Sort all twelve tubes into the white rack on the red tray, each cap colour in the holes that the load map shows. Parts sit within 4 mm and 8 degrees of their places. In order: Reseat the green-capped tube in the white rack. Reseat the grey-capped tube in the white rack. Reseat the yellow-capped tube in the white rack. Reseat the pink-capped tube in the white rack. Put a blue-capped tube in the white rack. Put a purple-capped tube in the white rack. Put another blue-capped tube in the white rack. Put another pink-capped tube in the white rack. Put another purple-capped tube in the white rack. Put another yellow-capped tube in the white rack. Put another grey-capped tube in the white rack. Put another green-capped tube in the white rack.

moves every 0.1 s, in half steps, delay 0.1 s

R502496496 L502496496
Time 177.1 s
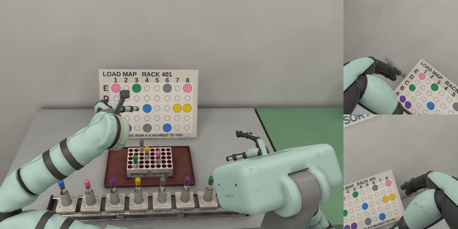C539 R553649404418537544541484590081t513490603i518589604m503590605e620700364 L470624415545540580589487457081t513510603i518411604m503411605e417640336

R502492496 L502490496
R502478496e504480495 L502476494e500484500
R502462494502500501500e510460487 L501462492502500501500e499466497
R501448492e510448487 L501448492e499452493
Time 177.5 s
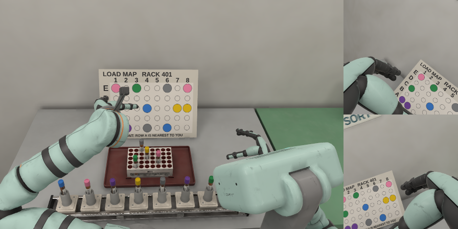C539 R553646404418537544541484590081t513490603i518589604m503590605e619698364 L470621415545540580589487457081t513510603i518411604m503411605e417639336

R503446493e506446492 L503446493e502450496
R502450496e506450492 L502450496e502450496
R502458501e507454488 L502458501e501454494
R502460501e508456486 L502462501e499456493
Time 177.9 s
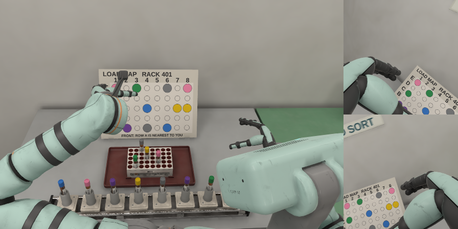C539 R553635403418536545541483590081t513490603i518589604m503590605e621686362 L470610414545539580589487457081t513510603i518411604m503411605e417628335

R503460499e508456486 L503458499e501454494
R503460499e509456489 L503458499e500454496
R503464499e510458487 L503464499e500458496
R503476499e513466480 L503474499e498464495
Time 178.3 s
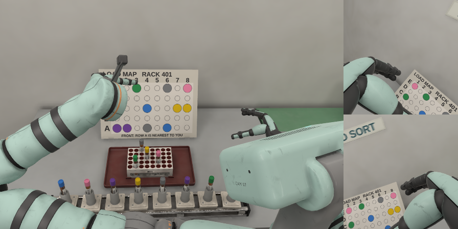C539 R553627404418536545541484590081t513490603i518589604m503590605e623676360 L470602414545539580589487457081t513510603i518411604m503411605e417617334

L503490499498500499500e498484499
Le500496500
R504500500498500499500
hold
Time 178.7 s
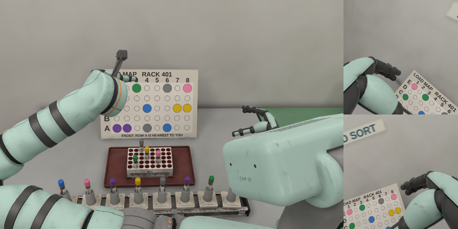C539 R553625404418537544541484590081t513490603i518589604m503590605e625672357 L470600415545540580589486457081t513510603i518411604m503411605e416613333

hold
hold
Li499500500m500507500
Li497500500m500525495
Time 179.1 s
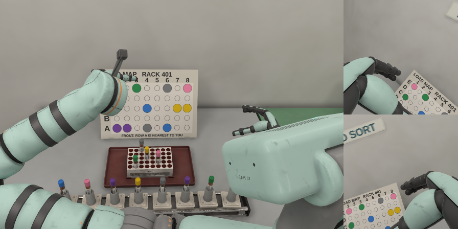C539 R553625404418537544541484590081t513490603i518589604m503590605e625672357 L470600415545540580589486457081t513510603i518411604m503411605e417613333

Li496500500m501545478
R501496498 Li496500500m502544461
Lm501527463
Lm500508480
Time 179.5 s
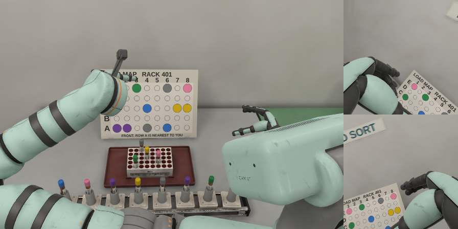C539 R553625404418537544541484590081t513490603i518589604m503590605e625672357 L470600415545540580589486457062t513510603i514412604m504460577e417613333

Lm501501493
Lm500500497
hold
L503498497
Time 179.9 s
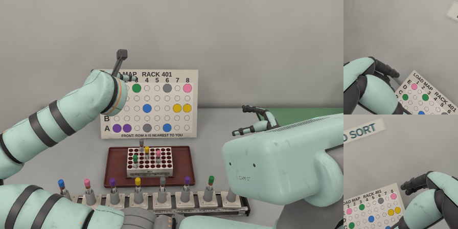C539 R553625404418537544541484590081t513490603i518589604m503590605e624672357 L470600415545540580589486457060t513511603i513412604m505463563e417613333

L507502499497504497500
L513506499493506491500
L518510499491508485500
L523516497488512482500
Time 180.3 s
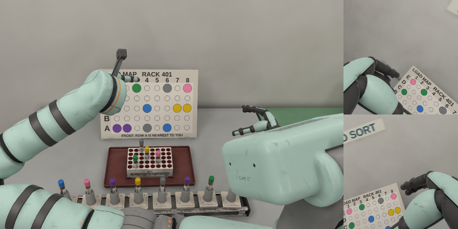C539 R553625404418537544541484590081t513490603i518589604m503590605e624672357 L472602415549540577587480455060t513511603i513412604m505463562e417613333

L530518496486516477500e497508497
L537520494483518469500e499506497
L543518492479520463500e498508499
L546514489478522456500e498512499
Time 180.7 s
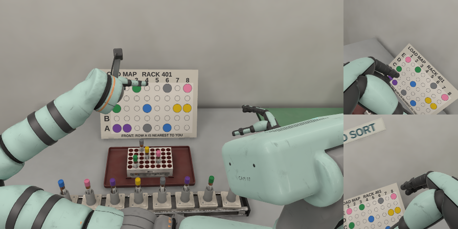C539 R553625404418537544541484590081t513490603i518589604m503590605e624672357 L479607414566537566575458448060t513511603i513412604m505463562e416614333

L552510485475522448500e497516501
L554500482472520440500e500514504
L554488480470520433500e498514499
L552474481467518425500e498514499
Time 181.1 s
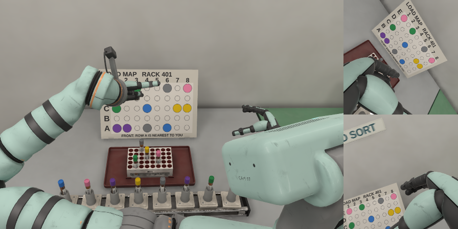C539 R553625404418537544541484590081t513490603i518589604m503590605e624672357 L491608411586516548541423451060t513511603i513412604m505463562e416617334

L544460484463514419500e499514502
L531444489460512411500e500518504
L517430496456508405500e497522501
L499422508451502401500e500520504
